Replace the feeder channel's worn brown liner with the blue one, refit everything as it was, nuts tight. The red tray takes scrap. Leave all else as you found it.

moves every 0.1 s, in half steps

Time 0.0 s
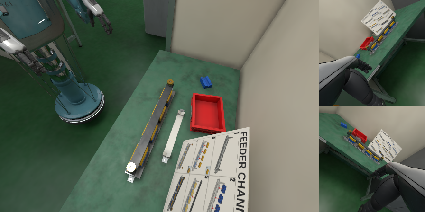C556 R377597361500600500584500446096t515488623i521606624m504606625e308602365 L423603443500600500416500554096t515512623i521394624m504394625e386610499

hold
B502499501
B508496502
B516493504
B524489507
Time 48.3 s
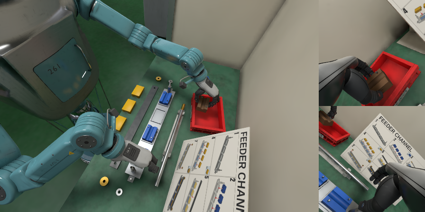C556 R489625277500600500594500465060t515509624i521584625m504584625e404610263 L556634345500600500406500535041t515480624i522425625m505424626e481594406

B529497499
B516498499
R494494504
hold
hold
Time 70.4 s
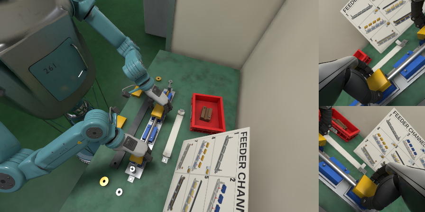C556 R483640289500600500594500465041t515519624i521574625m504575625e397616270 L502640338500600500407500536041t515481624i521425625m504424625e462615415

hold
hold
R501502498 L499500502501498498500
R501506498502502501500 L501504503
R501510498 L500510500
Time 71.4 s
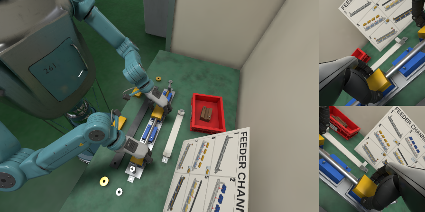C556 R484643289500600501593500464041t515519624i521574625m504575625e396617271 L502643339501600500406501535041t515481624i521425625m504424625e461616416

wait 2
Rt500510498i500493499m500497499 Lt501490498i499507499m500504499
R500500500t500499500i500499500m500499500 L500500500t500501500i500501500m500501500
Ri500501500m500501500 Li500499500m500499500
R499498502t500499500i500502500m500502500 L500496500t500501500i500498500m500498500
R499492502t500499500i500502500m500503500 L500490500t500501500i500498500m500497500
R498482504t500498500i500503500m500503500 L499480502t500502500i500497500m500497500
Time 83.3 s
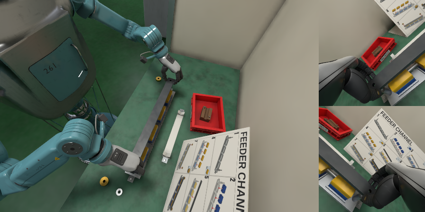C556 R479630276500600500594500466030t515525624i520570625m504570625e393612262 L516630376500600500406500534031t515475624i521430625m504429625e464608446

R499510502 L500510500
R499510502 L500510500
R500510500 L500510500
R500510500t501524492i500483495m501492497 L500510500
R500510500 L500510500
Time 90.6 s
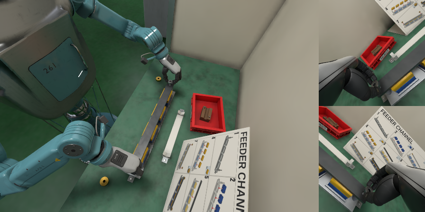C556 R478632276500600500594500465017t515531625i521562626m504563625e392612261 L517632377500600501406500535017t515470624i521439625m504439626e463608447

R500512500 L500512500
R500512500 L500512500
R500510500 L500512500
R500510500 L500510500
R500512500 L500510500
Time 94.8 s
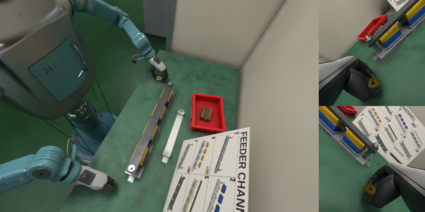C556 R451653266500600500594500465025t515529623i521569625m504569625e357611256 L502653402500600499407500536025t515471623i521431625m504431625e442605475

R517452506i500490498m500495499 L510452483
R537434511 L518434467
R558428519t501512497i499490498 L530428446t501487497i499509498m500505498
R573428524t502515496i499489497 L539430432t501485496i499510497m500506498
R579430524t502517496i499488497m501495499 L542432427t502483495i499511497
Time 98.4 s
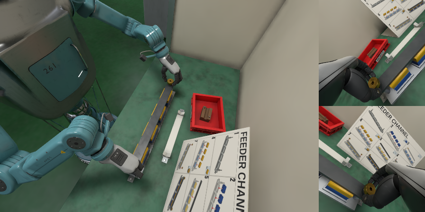C556 R478632276500600499591500458033t515524624i521572625m504572625e394617269 L516632377499600499409500541034t516476624i521427625m503427625e463606451

R535496488503470499500t500484500i500515500m500514500 L537498496501470498500t500517500i500485500m500486500
R550496493t500481500i500518500m500517500 L553500501t499519500i500483500m501483500
R555498502t500481499i500515500m500515500 L557500505t499519499i500485500m501484500
R554500499t501489499 L555500500t498512499i500492500m500491500
R550500488t501494500 L551500491t498505499m500496500
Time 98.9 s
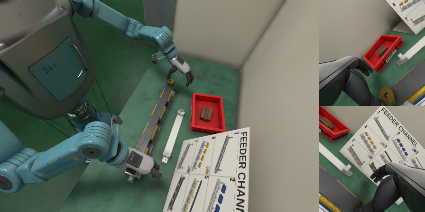C556 R490632275499600500593501464086t517493623i521594625m504593625e401613269 L529632377499600500406499535086t513507623i521406625m504406625e467605445

R535500472 L537500473
R519500460t497504501 L519498460t503497501
R496500458t494507501 L496498458t506496502
R475500459t489509501 L474500461t510496502
R459504474t487507501 L457500475t515498502
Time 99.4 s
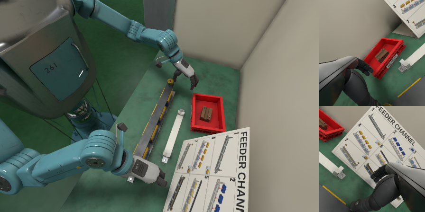C556 R493631269501600501593500463075t531504624i521594625m504594625e403611268 L531632371501600500406500535073t501494624i521406625m504406625e470604438

R450508489t481501500 L446504492t520503501
R454510513t479491499 L452506513t521513500
R466510535t479481498 L468508536t514521499
R492508545t488473497 L497504543t503519498
R520504541t499478497 L521502534t499511498
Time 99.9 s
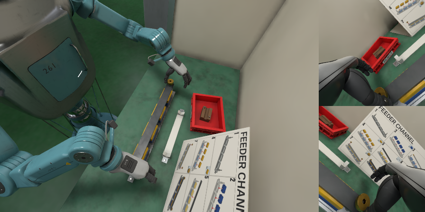C556 R486632273500600500593500464082t499497622i521594625m504594625e398614267 L525632376500600500406500535085t526506624i521406625m504406625e466607444

R538502518t506487499 L538502514t498506499
R541500497t511496501 L543500494t496500500
R537498478t513504503 L538498476t495494501
R529500463t511512504 L531498462t493487503
R509502453t503517504 L513498455t497481504
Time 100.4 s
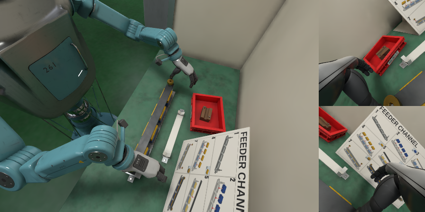C556 R494632272500600501593500464092t525487622i521594625m504594625e404612270 L532632374500600500406500535090t508511622i521406625m504406625e469605440

R481504456t494517503 L481500451t506482503
R457504473t488514502 L458500471t512486502
R452506490t482509502e457508479 L450502489t520491502
R458510504t475502501 L455506505t523500502
R470512517t472494500 L465506517t525509503
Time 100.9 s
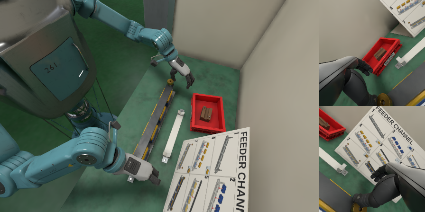C556 R488631272501600501593500462064t534515624i521594625m504594625e399612266 L527632374501600500407501536058t502479622i521406625m504406625e468606441

R488512521t470488499 L483508521t526518503e493500530
R507512517t470483498 L503510517t527525502
R526510501497496501500t474486496 L520510501t526527499
R536506484t479492496 L532508484t523520497
R529504467 L526504464t519511497
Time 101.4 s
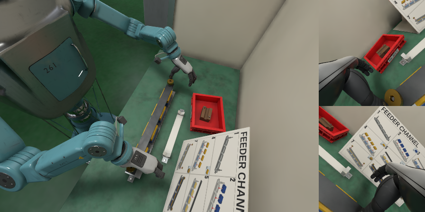C556 R492632276499600501593501463089t512491622i521594625m504594625e403613270 L531633378500600501407499536089t518510623i521406625m504406625e468604444

R517502450t486505498 L512502451t516502498
R495502445t485507499 L491500445t516497499
R472504447t480510499 L469500448t519496500
R455506465t477509499 L451502463t524496500
R445510485t473499497 L441502479t530497500
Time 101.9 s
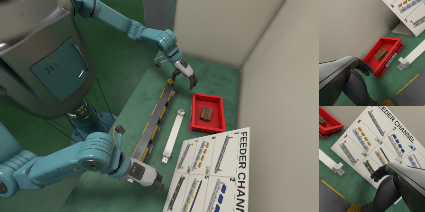C556 R489633268499600500593501463075t502504623i521594625m504594625e401612267 L530632373501600501407500537076t500497623i521406625m504406625e469605439

R458502518t496494499 L446504497t534501500
R477500534t511497502 L460506510t535510500
R500502533t516498502 L478508514t534518500
R521500526t514499502 L498510510t532523498
R539500512t512502501 L525506499t526511497
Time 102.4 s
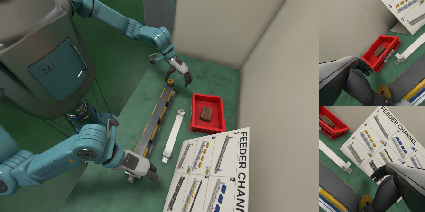C556 R487633274500600500593500464086t512493623i521594625m504594625e399614268 L526633377500600500407500537088t532509622i521406625m504406625e466606445

R546500496t510506501 L543502489t510502498
R539500474t505510501 L539500474t500496501
R523500460t500509501 L529498463t493490503
R500500458t495507501 L507500468t486488505
R477502465t492504501 L480502473t486490504
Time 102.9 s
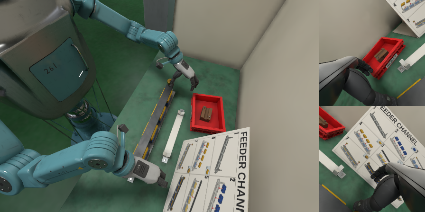C556 R493633269500600500593500464074t524506625i521594625m504594625e403611268 L532633370500600500406500535084t533505623i521406625m504406625e469605438

R461502484t490500500 L460500486t486494502
R454504503t489494500 L456500504t485497501
R455506525t491487499 L461500526t488499500
R461504545t497483499 L467500542
R477502540t502485498 L478500536t494500500
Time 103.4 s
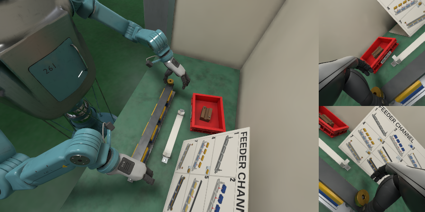C556 R483633273500600500594500465079t510500624i521594625m504594625e395614266 L521633375501600500406501535080t516501624i521406625m504406625e466608443

Rt505492499 Lt497500500
Rt504499500 Lt499500500
Rt503503501 L501500498
L501500503t501500500
R519498507 L519498507
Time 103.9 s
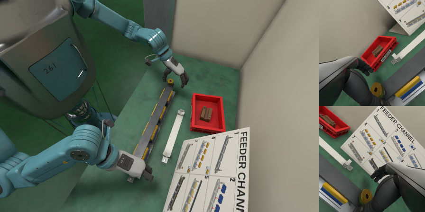C556 R483633274500600500593500464081t514498624i521594625m504594625e395615267 L521633376500600500406500535080t515501624i521406625m504406625e465608445

R541498511t501501500 L541494511e516480499
R551498504 L552494503500502500500
R546498491 L550498493
R535500472t499507501 L537498473t501494501
R520502458t496508501 L518500458t503493501
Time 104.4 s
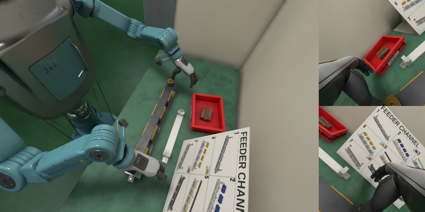C556 R494633273500600501593501464084t522495624i521594625m504594625e404612270 L532632375500600500407500536082t510503624i521406625m504406625e469604442

R496500456t494508501 L494500457t505494501
R472502460t489506501 L472500465t508497501
R458504480t489500500 L458500480t509501501
R454504504t492495499 L453502502t508506500
R456502528t496492499 L461504526t504509499
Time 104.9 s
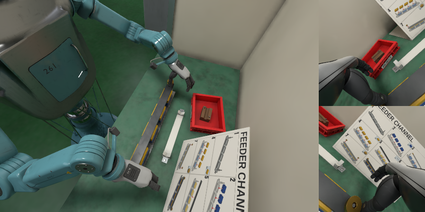C556 R486633268500600500593500464072t509507625i521594625m504594625e398613266 L525632370500600500407500536072t522492625i521406625m504406625e468606439

R461502544t500490499 L479504539t499511499
R477500535t503492499 L503504539t495510499
Rt505496500 L524502534t492507499
Rt505499500 L539502516t490502500
R502502501t504501500 L544500496t490496500
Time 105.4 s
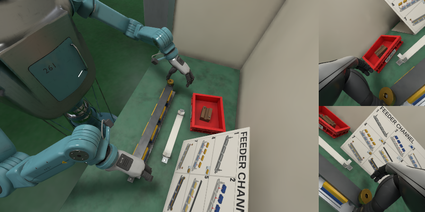C556 R482633273500600500593500464081t514498624i521594625m504594625e395615267 L529633377500600500406500535090t514511623i521406625m504406625e467605444

L536500475t494492501
L519500460t500490501
L495500460t504492502
L474500466t508494502
L458502480t511499501
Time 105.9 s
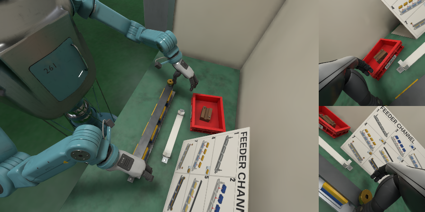C556 R483633273500600500593500464080t515499624i521594625m504594625e395615267 L530632369500600500407500536070t508491625i521406625m504406625e470605438

L453504500t512506500
L460506523t509512500
L475508539502498501500t504519499
L500506542t497517498
L523504535t492512498
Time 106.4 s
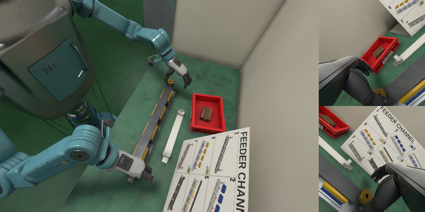C556 R482633273500600500593500464080t515499624i521594625m504594625e395615267 L525633375500600500406500535086t525506623i521406625m504406625e466607443

R500500500 L538502518t491505499
L544500496t490498500
L536500475t492493501
L519500460t498491502
L496500458t503492502
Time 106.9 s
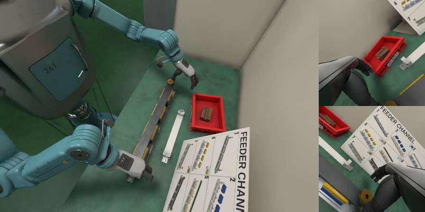C556 R483633274500600500593500464080t515499624i521594625m504594625e395615267 L533633373500600501407500536084t504504623i521406625m504406625e469605439

L475500464t508493502
L458502478t514496502
L448506497t518504501e486510520
L451508523t515512500
L457508544t508520499
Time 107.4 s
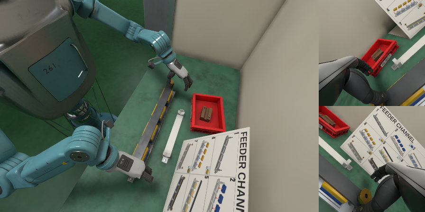C556 R482633273500600500593500464080t515499624i521594625m504594625e395615267 L524633372501600500407500536072t524492625i521406625m504406625e467606441

L474504541t499518498
Lt496511498
L497502501t494501500
Lt494496501
R502500501 Lt495495501
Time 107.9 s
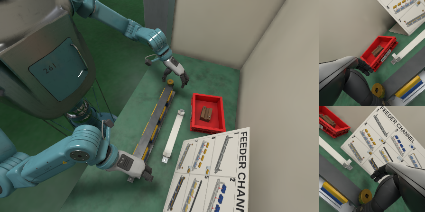C556 R482633273500600500593500464080t515499624i521594625m504594625e395615267 L521633376500600500406500535083t517503624i521406625m504406625e465607446

R519500507
R541500511
R550500506
R548500492
R535498472t498504501
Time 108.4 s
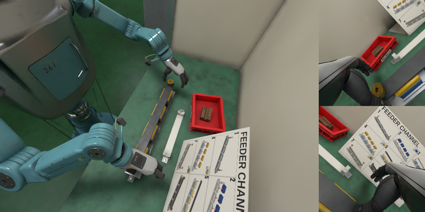C556 R492633274499600500593501464083t519496624i521594625m504594625e403613270 L521633376500600500406500535081t515501624i521406625m504406625e465607446

R519500460t495505501
R496500458498498499500t493505501
R473502463t490503500e471498473
R459502483t489499499
R454504504t492494499
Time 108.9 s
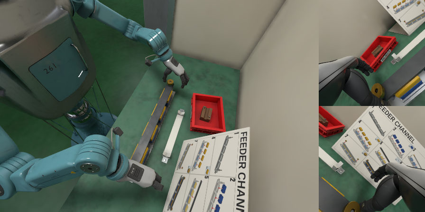C556 R489633267500600500594500465070t511509625i521594625m504594625e400611266 L521633375500600500406500535081t515501624i521406625m504406625e465607446

R456502528t496490499
R461502544t501488499
R477500535t505491499
Rt505498500
Rt505501500
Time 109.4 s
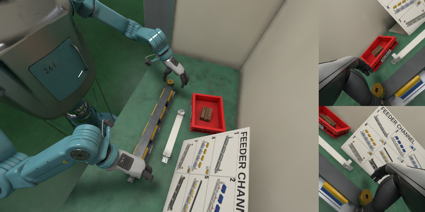C556 R483633274500600500594500465082t512497624i521594625m504594625e395615266 L521633376500600500406500535081t515501624i521406625m504406625e465607446

hold
R497500501500498500500t502503500i500498500m500498500 L500500500500498500500t500498500i500503500m500502500
R486502507500462500500t501507500i500493500m500492500 L487500505500472500500t500492500i500508500m500508500
R471504510502418501500t500512500i500488500m500488500 L469502510499438502500t500488500i500513500m500512500
R472502509502394501500t500514500i500488500m500488500 L467502509500420500500t500488500i500513500m500512500
R486500502502386501500t500513500i500488500m500489500 L480502504500416500500t500488500i500507500m500511500
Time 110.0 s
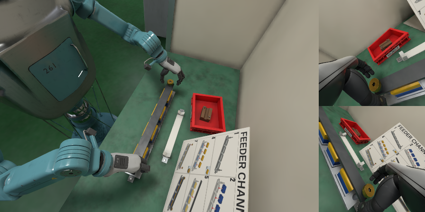C556 R478634275499600500599501513059t515509624i521583625m504583625e389611259 L516633377500600500400500500058t515491624i521418625m504417625e464611440

R498500499503384499500t500507500i500496500m500498500 L493500501500442500500t500496500i500505500m500505500
R503498499503386499500t500499500m500499500 L498500499502474501500t500497500i500503500m500504500
R502498501503386499500t500502500i500498500m500498500 Lt500497500m500502500
R500498500501386498500t501510499i500491499m500495499 Lt500495500i500503500
R499498497501384498500t500501500i500499500m500499500 Lt499500500i500501500
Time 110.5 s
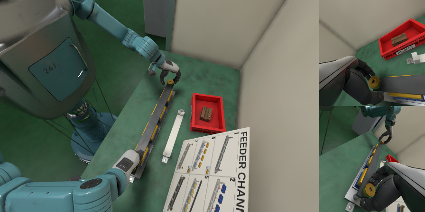C556 R478634275500600500539500592043t515518624i521575625m504577625e403599257 L515633377500600500404500473044t515483624i521424625m504424625e464613432

R500498496500388500500t500503500i500498500m500499500 Lt500496500i500503500m500502500
R500498496500424500500t500512499i500492499m501495500 Lt501485497i499510498m500506499
Rt500502500i500496500m500497500 L502500501500502500500t500497500i500503500m500503500
Rt500505500i500493500m500492500 Lt500495500i500503500m500507500
R498500499497504501500i500502501m500490501 L498500499500504500500i500497501m500509501
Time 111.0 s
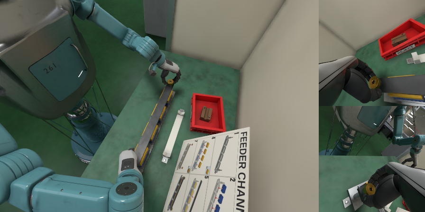C556 R478633274500600501485499599031t515525624i521570625m504572625e417591263 L516633377500600500403500474033t515476624i521428625m504429625e464613433

R500502500497534501500i500502500m500496500 L499500502500534500500i500498500m500504500
R500502500497572501500t500502501m500502500 L501500503500572500500t500497500m500499500e498484574
R496502500500596500500t500503500 L499500502500594500500t500497500
R496500500501604498500t500504500 L499500502497600501500t500497500
R497500501501604498500t501511497i500491499m500494499 L501500503497602501500m500501500
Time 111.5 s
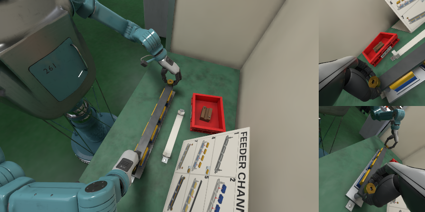C556 R477634275500600499545501589028t515528624i521572625m504571626e401600256 L516634378500600501406499535029t516472624i521427625m504430626e463608449

R498500504501604498500t502523492i500483496m500488497e426538493 L504500502497602501500t501488496i500509498m500506498
R498500504501604498500t504532486i499476492m501485495 L504498500497602501500t502476491i499518496m500511496
R498500504503604499500m501487495 L504498500497600501500t503468486i499522494m501513495
R501498503503604499500t505533485i499477492m501486495 L504496500498600499500
R501498503500604500500t506532486e503538535 L504496500498602499500t503468486i499520494m501512496
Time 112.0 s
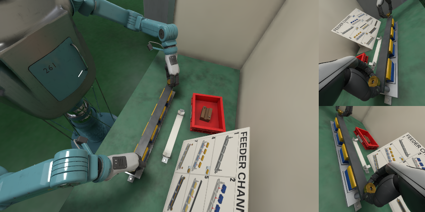C556 R477634276500600500599500515023t514531624i522569625m504568625e387609257 L517634378500600501471499596023t516469623i521430625m504433625e467599455

R501498503500604500500 L504496497498602499500
R504498502500602500500 L502498496500602500500
R502498501500594500500 L503496495500594500500t501469486
R502498501499582502500 L500496496500582500500
R502498501499572502500 L500496496500572500500
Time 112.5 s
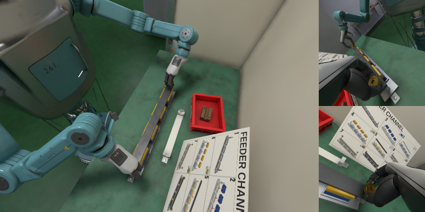C556 R478634276500600501576500435022t513531624i524568625m504568626e396617270 L517634378500600499554500584022t518469624i521430625m503434625e477592437

R500498500497564501500t508532485 L500496496502564501500
R500498500497542501500 L498496495502544501500
R498498499500518500500t510532486i496480493 L497496496
R498498499 Lt498469486
hold
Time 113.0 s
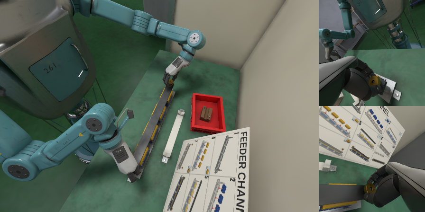C556 R478634276500600500552500415023t513531624i522568625m504568626e402618277 L518634378499600499577501564022t519469623i521430625m503434625e480588427

Rt508528489i498482494m500488496 L496496498501498498500t498473489i500518495m501509497
Rt504512497i500492498m500495499 L495498497501464498500t499488497i500508499m501504499
R498496499t499500500i501500500m500501500 L493498497502422501500t500501500i500499500m500499500
R498494499t500499500i501501500 L493498497502396501500i499498500
R498492499t500499500i500501500m500502500 L495500497500388500500t502500499i499497500m500498500
